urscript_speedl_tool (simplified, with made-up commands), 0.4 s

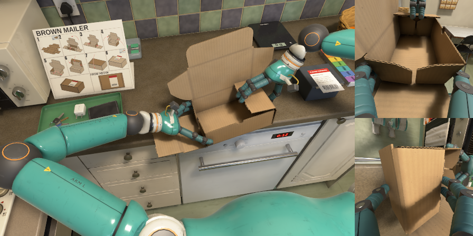R 223 576 518, -50 85 -14, -83 -52 -21, 101, tips 0 -58 146, 12 60 147, -12 60 147. L 48 627 473, 90 35 25, 27 0 -96, 126, tips 0 83 141, 12 -83 142, -12 -80 144. Base. Camera 1617, -4 79 62, 100 5 0

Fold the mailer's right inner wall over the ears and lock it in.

right: speedl(in_tool([-0.001, 0.010, 0.001, 0.02, 0.00, 0.00]), a=5)
right: rq_move(67)
right: set_thumb([0.000, -0.015, -0.003])
right: set_index([0.000, -0.004, 0.000])
right: set_middle([0.000, -0.004, 0.001])
left: speedl(in_tool([0.000, 0.000, 0.000, 0.00, 0.00, 0.00]), a=5)
left: rq_move(0)
left: set_thumb([0.000, 0.000, 0.000])
left: set_index([0.000, 0.000, 0.000])
left: set_middle([0.000, 0.000, 0.000])
set_base([0.000, 0.000, 0.000])
